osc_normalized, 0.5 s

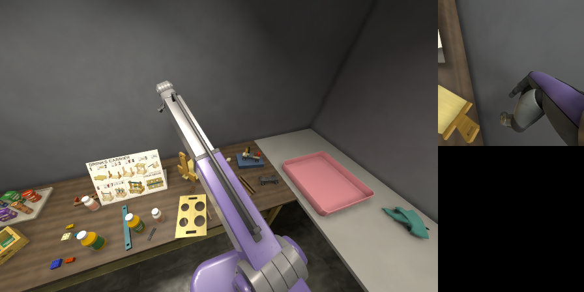R 869 138 418, 1 -46 -89, 87 45 -22, 18, tips 15 22 122, 15 73 123, 6 37 87, -9 31 79, -18 32 70. Base. Camera 36 146 897, 70 -23 -67, -31 -95 0

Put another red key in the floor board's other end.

[-0.456, 0.243, -0.333, -0.428, -0.037, -0.327, 0.61, 0.000, 0.000, 0.000, 0.000, 0.000, 0.000, 0.000, 0.000, 0.000, 0.000, 0.000, 0.000, 0.000, 0.000, 0.000, 0.000, 0.000, 0.000]
